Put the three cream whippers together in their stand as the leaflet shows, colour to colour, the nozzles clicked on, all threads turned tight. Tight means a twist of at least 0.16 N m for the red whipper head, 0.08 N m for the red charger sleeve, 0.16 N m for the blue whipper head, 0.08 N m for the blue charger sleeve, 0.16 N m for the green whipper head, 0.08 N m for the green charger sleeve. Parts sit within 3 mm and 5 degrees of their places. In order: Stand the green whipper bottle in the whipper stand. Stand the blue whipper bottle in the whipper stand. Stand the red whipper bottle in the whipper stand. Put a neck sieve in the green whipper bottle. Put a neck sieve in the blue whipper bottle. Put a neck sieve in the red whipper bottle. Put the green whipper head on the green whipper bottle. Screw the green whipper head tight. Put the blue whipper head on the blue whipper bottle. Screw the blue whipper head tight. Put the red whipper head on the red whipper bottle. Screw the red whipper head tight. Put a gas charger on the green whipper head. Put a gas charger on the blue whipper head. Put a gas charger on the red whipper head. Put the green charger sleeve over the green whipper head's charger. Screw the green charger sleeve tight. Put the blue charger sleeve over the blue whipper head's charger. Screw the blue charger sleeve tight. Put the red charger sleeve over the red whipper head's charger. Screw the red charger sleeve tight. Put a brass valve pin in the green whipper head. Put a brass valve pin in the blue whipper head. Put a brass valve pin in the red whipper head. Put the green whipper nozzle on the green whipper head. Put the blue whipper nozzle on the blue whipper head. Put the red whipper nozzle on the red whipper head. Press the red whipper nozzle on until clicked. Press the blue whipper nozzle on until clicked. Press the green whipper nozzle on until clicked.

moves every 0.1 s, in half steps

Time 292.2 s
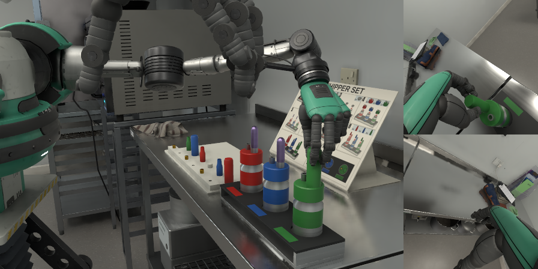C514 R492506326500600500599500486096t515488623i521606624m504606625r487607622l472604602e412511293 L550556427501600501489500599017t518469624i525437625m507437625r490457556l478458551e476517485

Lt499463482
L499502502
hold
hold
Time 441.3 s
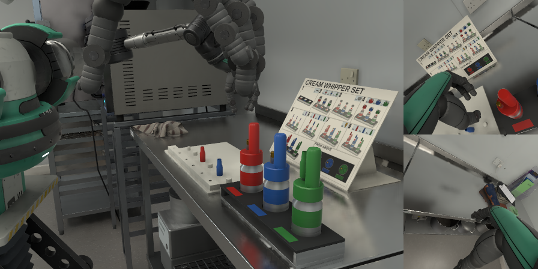C514 R492505326500600500599500486096t515488623i521606624m504606625r487607622l472604602e413511293 L522545500501600500410501457028t515475625i524432626m506432626r490460566l479461559e435504543

L458522609
L459528607
L461538607499500502500
L464554597
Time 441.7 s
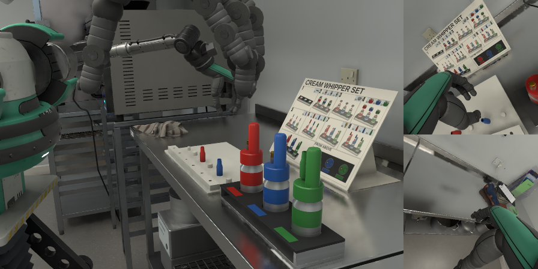C514 R492505326500600500599500486096t515488623i521606624m504606625r487607622l472604602e413511293 L514552522500600499410500457028t515475625i524432626m506432626r490460566l479461559e416510549

L469570584
L477584563
L482594545502498501500
L490602526
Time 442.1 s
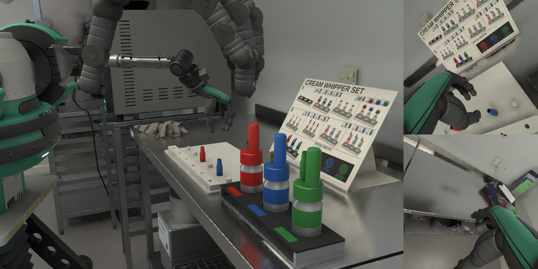C514 R492505326500600500599500486096t515488623i521606624m504606625r487607622l472604602e413511293 L509569533499600500410499457028t515475625i524432626m506432626r490460566l479461559e406513550

L495602513
L498586503
L498562499
L501534498
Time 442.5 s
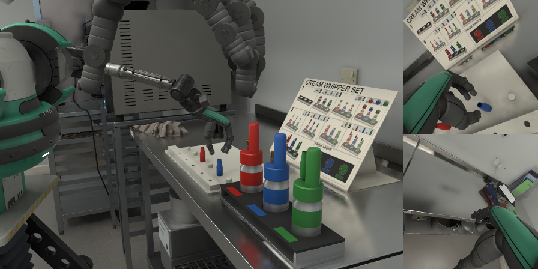C514 R492505326500600500599500486096t515488623i521606624m504606625r487607622l472604602e413511293 L508585534499600500410499457028t515475625i524432626m506432626r490460566l479461559e407515550

L500512500
hold
hold
hold
L501516498
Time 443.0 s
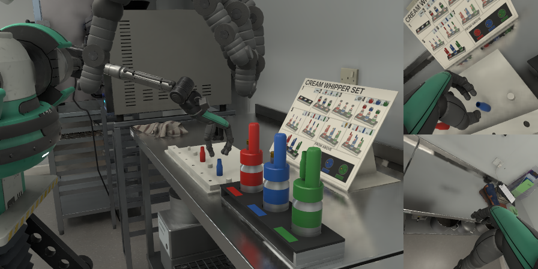C514 R492505326500600500599500486096t515488623i521606624m504606625r487607622l472604602e413511293 L508586534499600500410499456028t515475625i524432626m506432626r490460566l479461559e407515550

L504534497498502499500
L501546498
L500546500
L500542500
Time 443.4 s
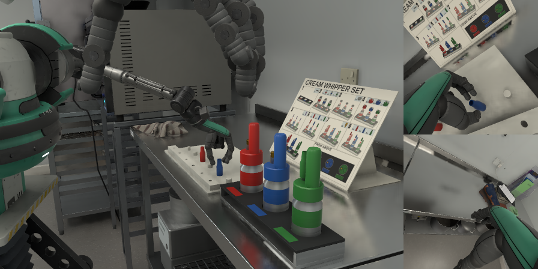C514 R492505326500600500599500486096t515488623i521606624m504606625r487607622l472604602e413511293 L508593534500600499410499457028t515475625i524432626m506432626r490460566l479461559e410516550

L500536500
L500520500
hold
L500500500
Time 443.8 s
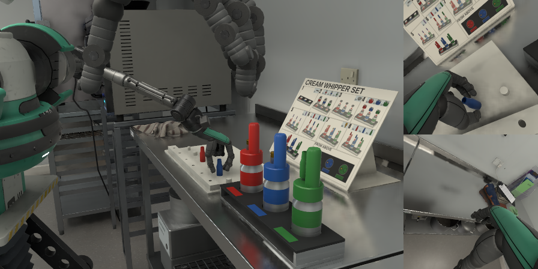C514 R492505326500600500599500486096t515488623i521606624m504606625r487607622l472604602e413511293 L509598534500600499410499457028t515475625i524432626m506432626r490460566l479461559e411517550

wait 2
L500498500t500493500i500506500m501506500
hold
Li500506500m500506500
Lt500494500i500506500m500506500
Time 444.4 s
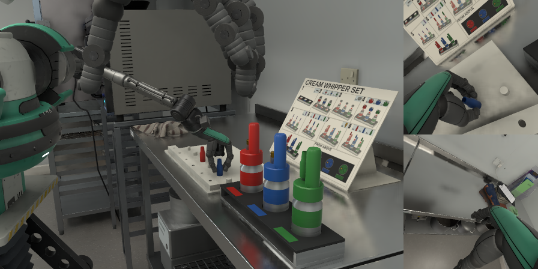C514 R492505326500600500599500486096t515488623i521606624m504606625r487607622l472604602e413511293 L509598534500600499410499457017t515469625i524437626m507437626r490460566l479461559e411517550

Lt500499499i500506499m500502499
Li500507499
Lt501491498i499503499m500505498
L500496500t502480494i498506498m499509497r500499498l500499498
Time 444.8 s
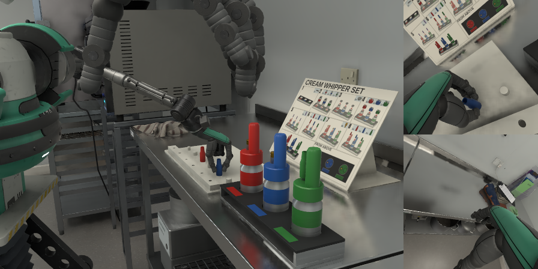C514 R492505326500600500599500486096t515488623i521606624m504606625r487607622l472604602e413511293 L509598534500600499410499457014t515470625i524442626m507439625r490460566l479461559e411517550

L500474500t502480494r500500497l501500497
L500446500t502480493i498508497m499510496l501499497
L500416500t502480493i498510496m500511495r500500497l501499497
L500398500r500500497
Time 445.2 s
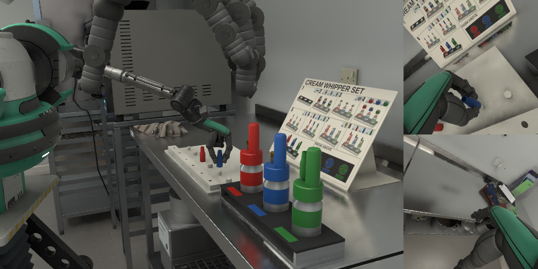C514 R492505326500600500599500486096t515488623i521606624m504606625r487607622l472604602e413511293 L509589534500600499410500457011t515466624i524441626m506439626r490460563l479460556e408516550

L503388495l500500498
L504388489t502478492i498510496m499512495r500500497l500500498
L509392475t502475491i498512496m499513494l500500498
L515398460t503473489i498513495m499514493r500499497l500499498
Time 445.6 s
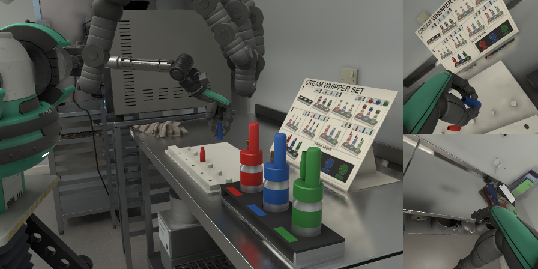C514 R492505326500600500599500486096t515488623i521606624m504606625r487607622l472604602e413511293 L510567532500600499410500457011t515466624i524441625m506440626r490460559l479460553e406513550

L524410440l500499498
L529424427r500499498
L535440412r500499499l500499499
L537454404502500501500e585478483
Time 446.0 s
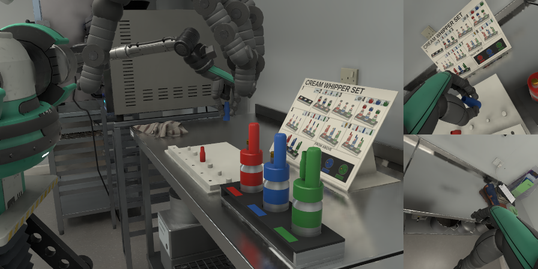C514 R492505326500600500599500486096t515488623i521606624m504606625r487607622l472604602e413511293 L515551518500600499410500457010t515466624i525442625m506440626r490459557l478459551e418511549

L538464400e590476474
L539468401t502474489r500499499e591476468
L539474398e587480459
L539472398e588480453
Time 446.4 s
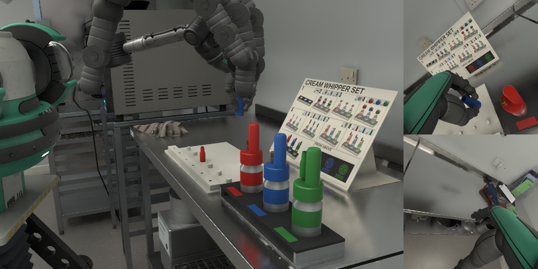C514 R492506326500600500599500486096t515488623i521606624m504606625r487607622l472604602e412511293 L523544498499600500410500457010t515466624i525442625m506440626r490458556l478458551e435507542

L539472398e585480446
L539474398e582478438
L540484396e579480432
L538500400e570484432
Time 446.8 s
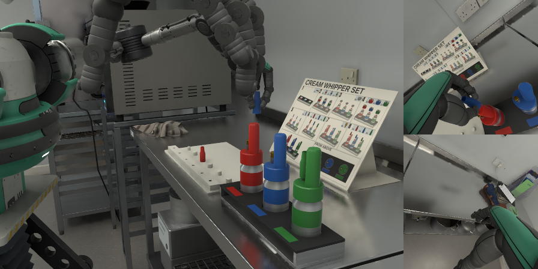C514 R492505326500600500599500486096t515488623i521606624m504606625r487607622l472604602e413511293 L531539477499600500410499457010t515466624i525442625m506440626r490458556l478458551e452502531

L532520417e554498443
L523536437
L515556460
L509562475
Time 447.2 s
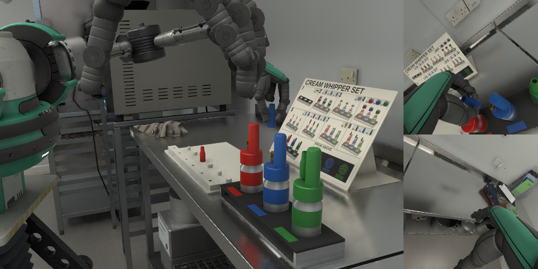C514 R492506326500600500599500486096t515488623i521606624m504606625r487607622l472604602e412511293 L536546463499600501410500457010t515466624i525442625m506440626r490458556l478458551e461504521

L504560489
L500548496
L500528500
hold
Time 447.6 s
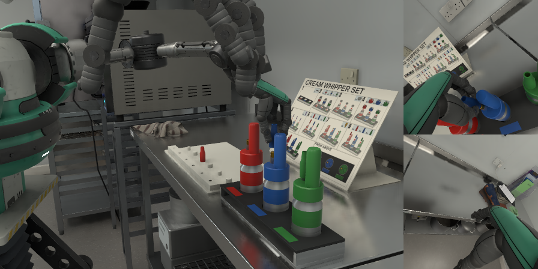C514 R492506326500600500599500486096t515488623i521606624m504606625r487607622l472604602e412511293 L537556462499600500410500457010t515466624i525442625m506440626r490458556l478458551e462508520

hold
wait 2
L500500500
L498504499501500498500
L498508499
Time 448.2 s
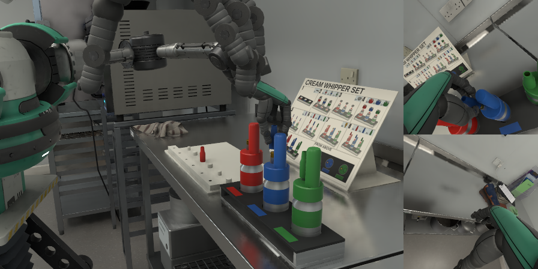C514 R492505326500600500599500486096t515488623i521606624m504606625r487607622l472604602e412511293 L536557462500600501410501457010t515466624i525442625m506440626r490458556l478458551e462508520

L498512499501500498500
L498512499
L498514499
L500512500
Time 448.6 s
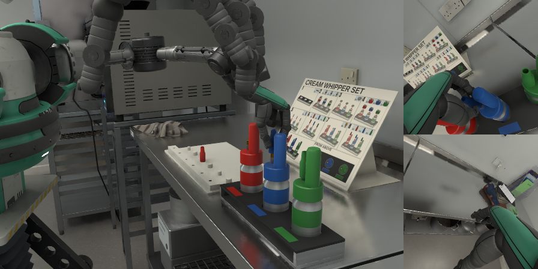C514 R492505326500600500599500486096t515488623i521606624m504606625r487607622l472604602e412511293 L536559462501600501410501457010t515466624i525442625m506440626r490458556l478458551e462509520

L500512500
L500512500i496513495m499515493r499499500
L500512500
L500512500e500498500
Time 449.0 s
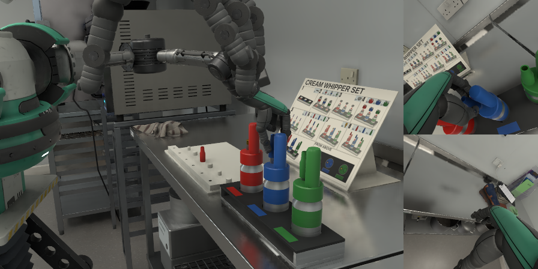C514 R492505326500600500599500486096t515488623i521606624m504606625r487607622l472604602e412511293 L536562462501600501410501457010t515466624i524441625m505440626r490457556l478458551e462510520

L499512502
L499512502
L499514502
L500516500
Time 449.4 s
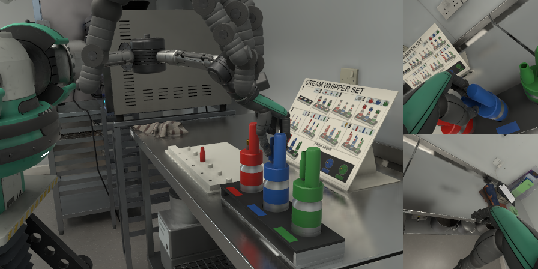C514 R492505326500600500599500486096t515488623i521606624m504606625r487607622l472604602e412511293 L536564462501600501410501457010t515465624i523441625m505440626r489457556l478458551e462510520

L500518500
L499516502
L499514502502500501500
hold
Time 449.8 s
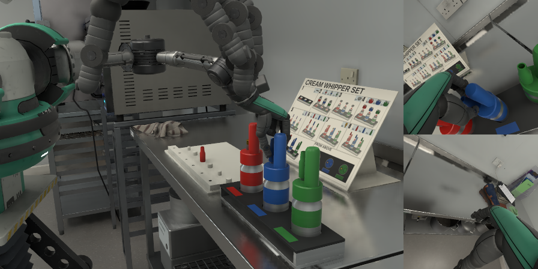C514 R492505326500600500599500486096t515488623i521606624m504606625r487607622l472604602e412511293 L536564462502600501410502457010t515465624i523441625m505440625r489457556l478458551e462511520

hold
L499508502t501482493i498510496m501511495
L499506502t500495499i500503499m500503499
L499506502t500501500i500499500m500499500
Lt500501500i500499500m499499500
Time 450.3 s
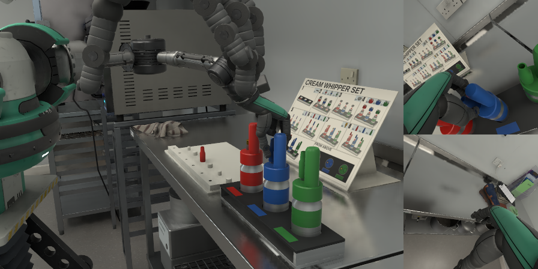C514 R492506326500600500599500486096t515488623i521606624m504606625r487607622l472604602e412511293 L536564462501600501410502457013t515467624i524440626m505439626r489457556l478458551e463511520

Lt500501500i499498500m500498500
L499498502t500502500i500498500m500498500
L499470502t500506500i500494500m500494500r500501502l500501501
L499436502t500507500i500492500m501492500r500502503l501502503
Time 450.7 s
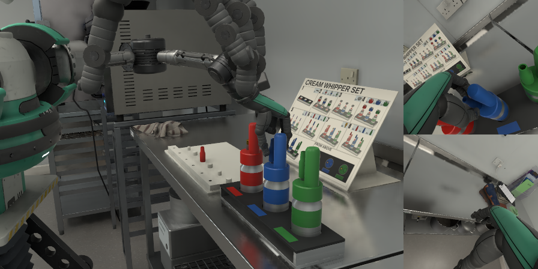C514 R492506326500600500599500486096t515488623i521606624m504606625r487607622l472604602e412511293 L536561462501600501410501457021t515471624i524435626m505435626r490458557l478459552e462510520

L497406510t500505500m501495500r501503504l501502506e492460507
L492394523i500497500m501499500r500501506l500501504e486456513
L480406553l500500502e467468534
L470436579i500501500r500500504l500500502e449486554
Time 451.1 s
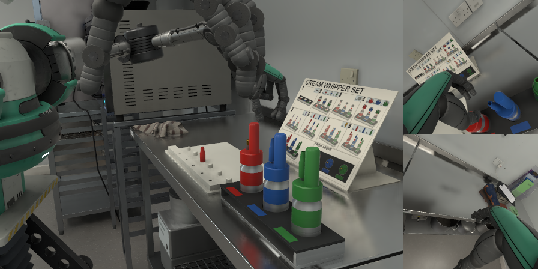C514 R492506325500600500599500486096t515488623i521606624m504606625r487607622l472604602e413511293 L534543469501600502410502457028t515475624i524431626m506432626r490459563l478460556e459503523

L461478602m501500500e432502569
L459510610499500502500r500500502e422512571
L459532610l501500501
L460542608r500500501l501500501
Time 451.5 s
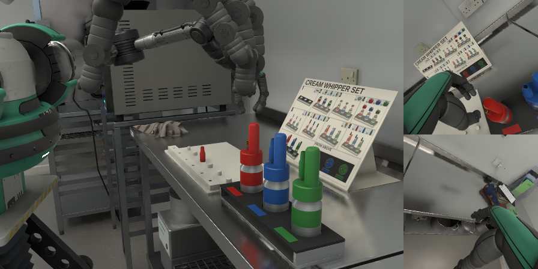C514 R492505326500600500599500486096t515488623i521606624m504606625r487607622l472604602e413512293 L526545490501600501410501457028t515475624i524432626m507432626r490459565l478460558e444505537

L459544606
L459544606l500501501
L459542606
L459544606499500502500
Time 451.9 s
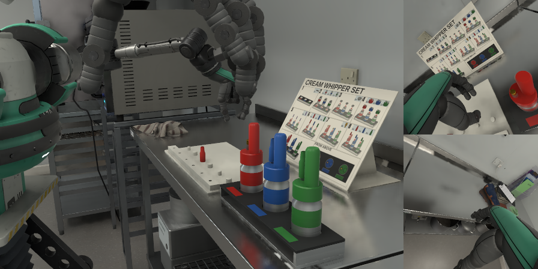C514 R492505326500600500599500486096t515488623i521606624m504606625r487607622l472604602e413512293 L518554511500600501410501457028t515475624i524432626m507432626r490460566l478461559e425511547

L461542607
L461542607
L459544606
L459544606500498500500
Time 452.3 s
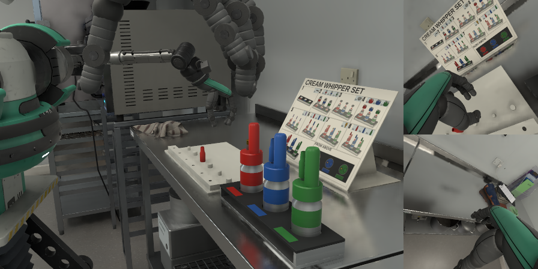C514 R492505326500600500599500486096t515488623i521606624m504606625r487607622l472604602e413512293 L510562533500600500410500457028t515475624i524432626m507432626r490460566l478461559e408513550

L460544608
L460544608
L459546606499500502500e452506496
Re504502500 L461548602e461508496
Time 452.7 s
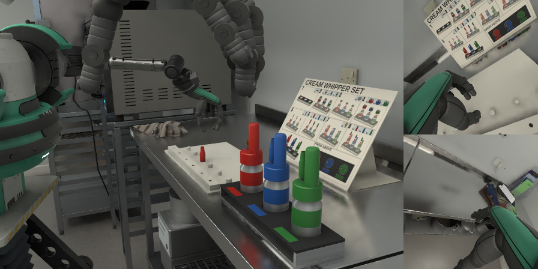C514 R492506326500600500599500486096t515488623i521606624m504606625r487607622l472604602e413512293 L502572554499600499410499457028t515475624i524432626m507432626r490460566l478461559e396513550

L465556595
L469558584
L477560558
L487552532
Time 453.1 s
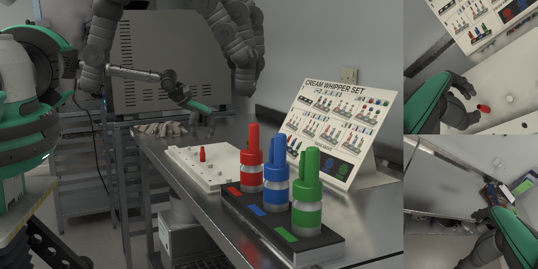C514 R492505326500600500599500486096t515488623i521606624m504606625r487607622l472604602e413512293 L496583569499600499410499457028t515475624i524432626m507432626r490460566l478461559e392514549

L496530511
hold
L501500498
hold
